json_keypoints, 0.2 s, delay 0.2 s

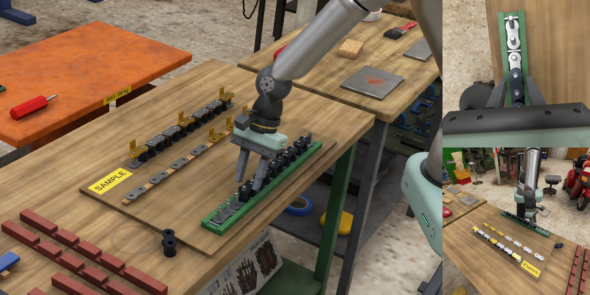R 523 29 70, 17 22 -96, 79 -61 0, 34. Camera 727 1237 887, -10 -85 -52, -99 7 8
{"arm": {"points": [503.0, 2.0, 185.3, 502.0, 45.1, 70.1, 544.7, 12.2, 70.0]}}

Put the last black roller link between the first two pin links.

{"arm": {"points": [553.8, 47.1, 228.0, 539.2, 82.6, 110.0, 595.4, 55.0, 111.4]}}
